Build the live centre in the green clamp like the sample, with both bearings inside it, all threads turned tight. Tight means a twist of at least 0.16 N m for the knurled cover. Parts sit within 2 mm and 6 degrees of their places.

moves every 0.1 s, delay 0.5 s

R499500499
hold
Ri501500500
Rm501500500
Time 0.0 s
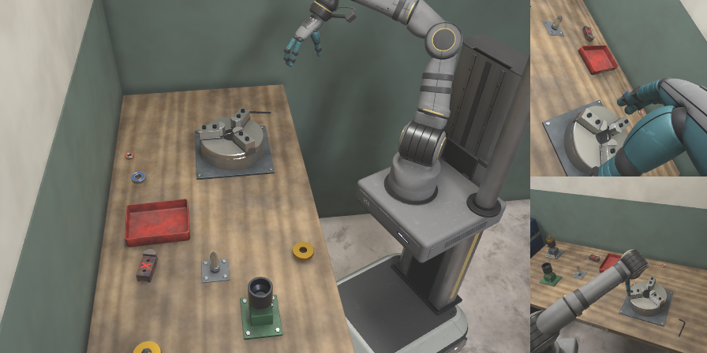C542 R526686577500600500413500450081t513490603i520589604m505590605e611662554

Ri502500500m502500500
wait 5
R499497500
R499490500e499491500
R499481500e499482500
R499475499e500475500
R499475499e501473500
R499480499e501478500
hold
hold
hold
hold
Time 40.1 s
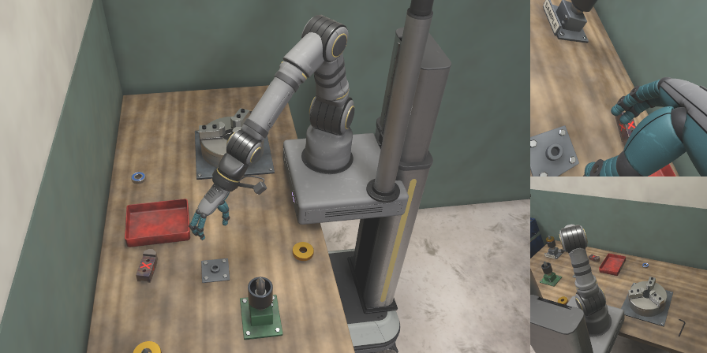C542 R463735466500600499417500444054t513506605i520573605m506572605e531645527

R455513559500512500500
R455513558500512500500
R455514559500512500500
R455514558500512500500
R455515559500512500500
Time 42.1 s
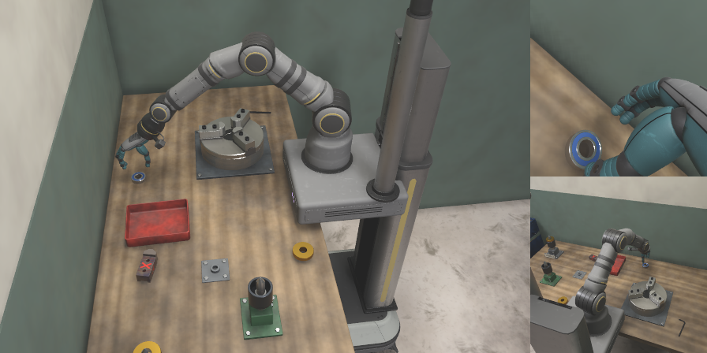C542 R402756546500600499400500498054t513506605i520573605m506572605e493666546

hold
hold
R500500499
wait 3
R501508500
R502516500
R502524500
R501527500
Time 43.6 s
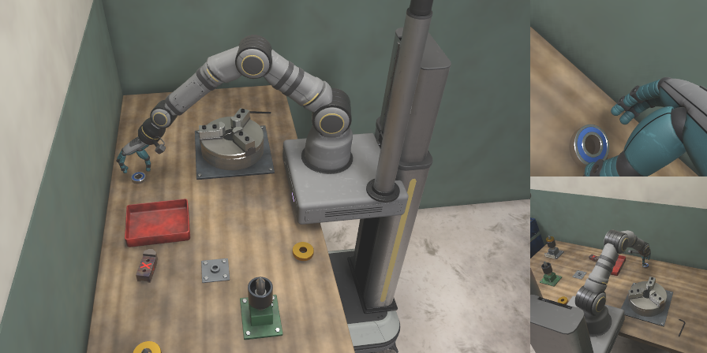C542 R402763546500600499400500498054t513506605i520573605m506572605e491669547

hold
hold
Rt500506500i500496500m500495501
hold
Ri500496500m500495500
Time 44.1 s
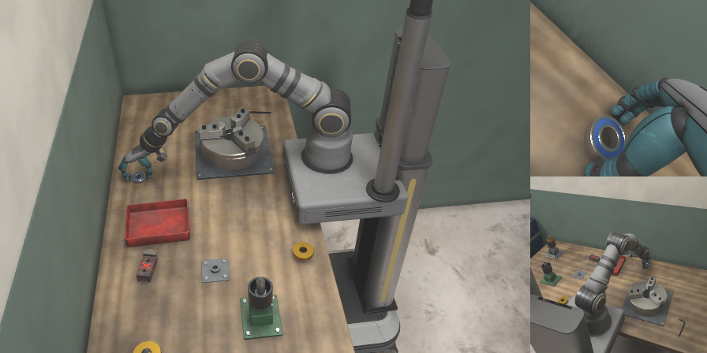C542 R402768546500600499400500498054t513506605i520573605m506572605e489671547

Rt500504500i500495500m500495500
Rt500504500i500495500m500495500
Rt500504500i500495500m500495500
Rt500499500i500495500m500500499
Rt500501500i500499500m500499500
Rt500508499i500497499m500496499
Rt501515498i499495499m500493499
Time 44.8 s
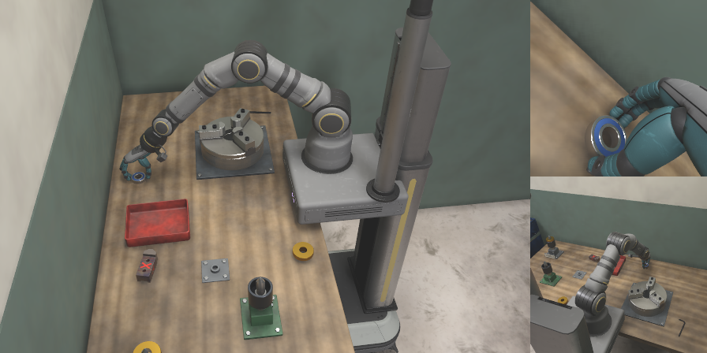C542 R402768546500600499400500498042t513512605i520567606m506566605e489671547

R502494499t501513498
R504484496500498500500t501513498i499494499m500493498
R509473488500496500500
R517465477500493500500
R526463466500491500500t501514498i499493499m499492498
R534464457500490499500t501516497
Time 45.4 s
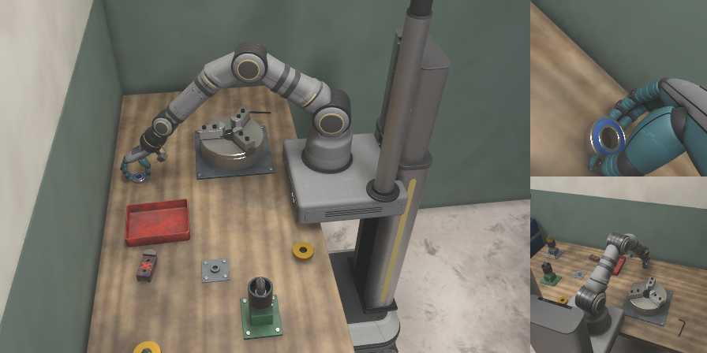C542 R402768546500600499400500498038t513513605i520564605m506564605e489671547

R538467452500489499500t501517497i499492499m500491498
R540471448500489499500
R542474447500489500500
R543477446500489500500
R543479445500489500500
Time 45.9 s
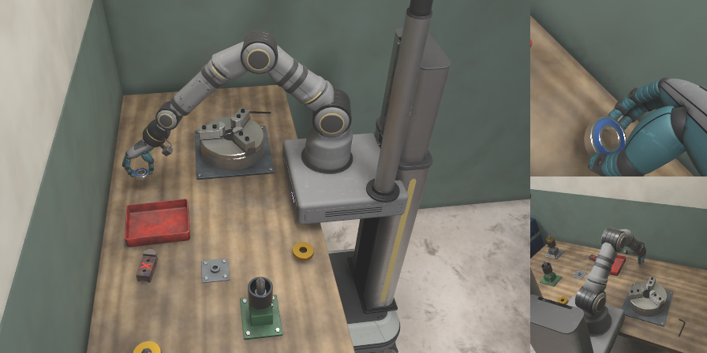C542 R409755536499600500401499489038t513513605i520563605m505564605e497661544

R543480445500488499500
R543481445499489499500
R543482444499489499500
R543484444500489499500
R543485444500488499500
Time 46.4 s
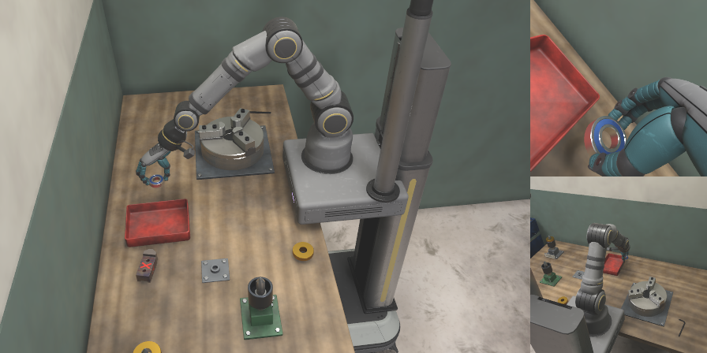C542 R426745514499600500403499474037t513514605i520563605m506564605e511650537

R544485444500488499500
R544485445500489500500
R544486444500489500500
R544487444500489500500
R544487444499489500500
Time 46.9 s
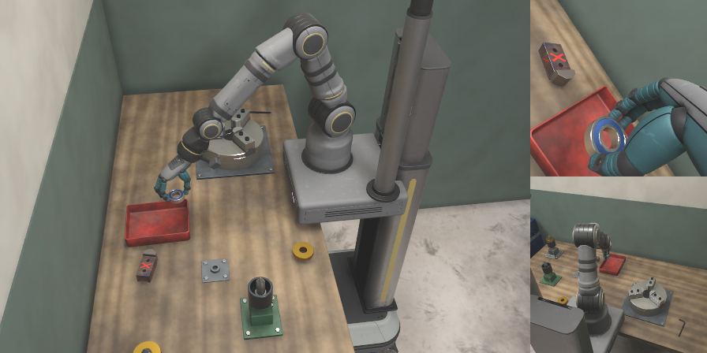C542 R443738492500600500409500459037t513514605i520563605m506564605e524646532

R544488444499489499500
R544488444499489499500
R544489444500489500500
R544490444500488500500
R544491444500488500500
